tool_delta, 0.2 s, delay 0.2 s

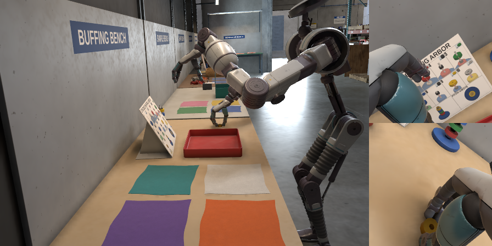R 212 565 2194, 0 100 0, -100 0 9, 28, tips 21 32 154, 30 81 155, 6 80 155. L 11 210 1861, 0 100 0, 100 0 -9, 119, tips 22 14 152, 30 -130 154, 6 -130 154. Base. Camera 586, -1 24 97, 100 5 0

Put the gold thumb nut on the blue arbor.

R500500500500500500482t501514497i500490497m501497499 L500500500 B500500500
